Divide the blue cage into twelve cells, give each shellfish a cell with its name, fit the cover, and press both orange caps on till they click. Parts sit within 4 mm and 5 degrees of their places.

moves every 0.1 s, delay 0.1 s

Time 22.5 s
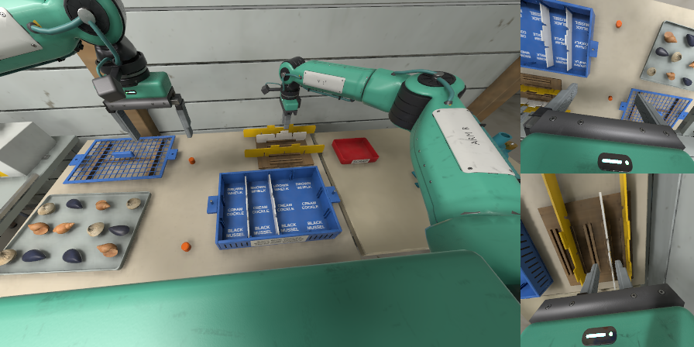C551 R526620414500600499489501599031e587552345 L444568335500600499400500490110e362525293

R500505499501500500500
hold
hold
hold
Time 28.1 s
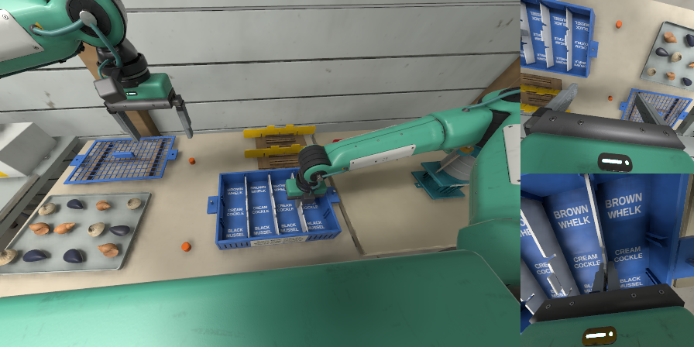C551 R533637326500600499599500511004e621551329 L444569335500600499400500490110e362526293

hold
R500501499500500500522
hold
hold
hold
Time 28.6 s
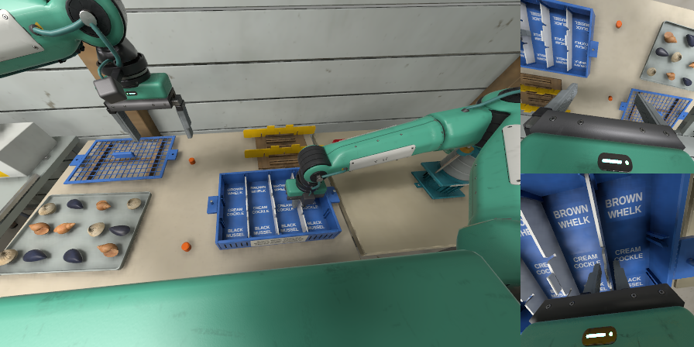C551 R533637326500600499599500511026e621551329 L444569335500600499400500490110e362526293

hold
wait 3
R500492499
R500481499
R500468499
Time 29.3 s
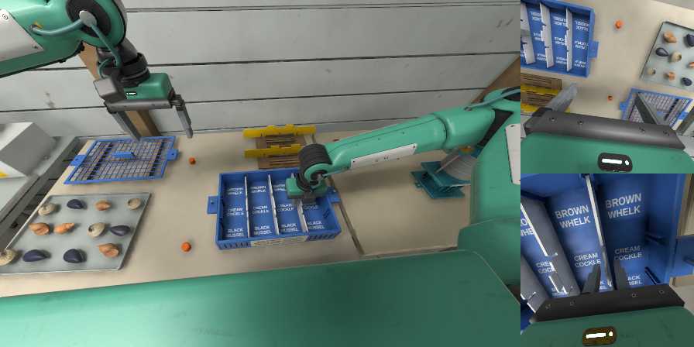C551 R533633326500600499599500511026e622549329 L444569335500600499400500490110e362526293

R500460501500498500500
R501464511500491500500e505478493
R502474525500483500505
R503485543500471500500
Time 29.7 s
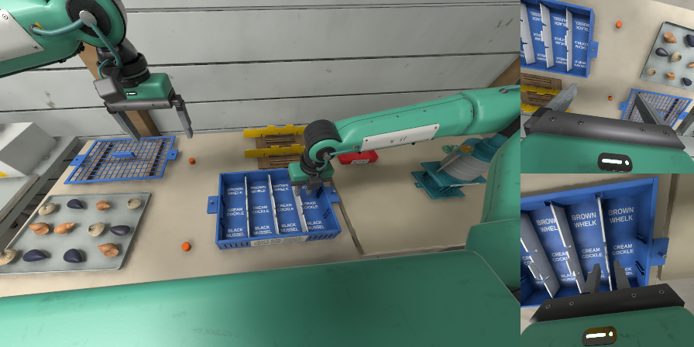C551 R534617332500600500597500524030e624541326 L444568335500600499400500490110e362526293

R503492557500461500500
R504496563500456500500e490500507
R504499564501455500500
R504499565501455500500
